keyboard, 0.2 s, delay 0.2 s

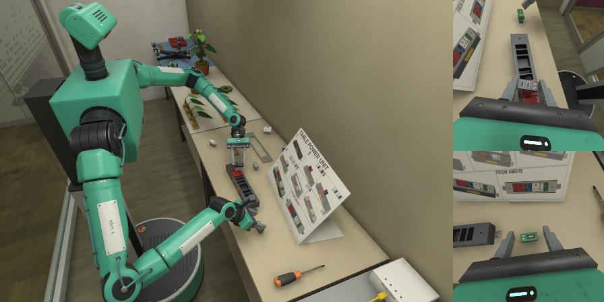R 91 861 642, 65 70 28, 39 0 -92, 60. L 25 834 961, 0 71 -70, -100 -3 -3, 43. Base. Camera 942, -3 62 78, 100 4 0

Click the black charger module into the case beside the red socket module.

L> d2 f7 s9 q5 x9
